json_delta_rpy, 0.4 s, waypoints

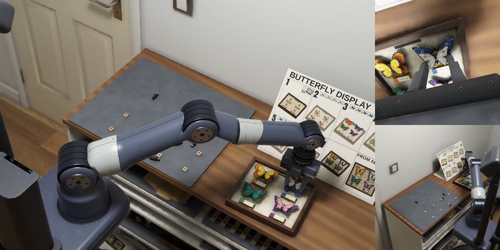R 492 -495 59, -3 1 -100, 6 -100 -1, 40. Base. Camera -619 -777 1443, 59 37 -72, 55 -83 3

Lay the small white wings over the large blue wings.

{"arm": {"position": {"x": -1.2, "y": 0.8, "z": -2.7}, "grip": 0.34}, "base": {"forward": 0.0, "left": 0.3, "turn_left": 0.0}}
